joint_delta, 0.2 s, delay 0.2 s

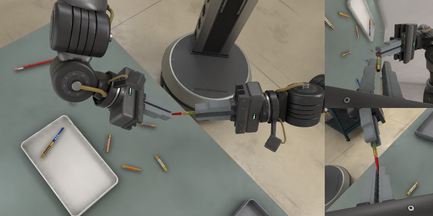R joints 108 42 -121 56 -43 74 -140, 649 -326 128, 2 84 -55, 100 4 9, 3. L joints 101 -12 -139 48 36 22 -162, 645 -250 141, 6 -97 -25, -33 -26 91, 13. Torso joints 571. Camera 875 -381 636, -42 9 -90, -4 99 11

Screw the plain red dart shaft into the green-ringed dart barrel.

R479579593612531365493497 L473539648540352538826500
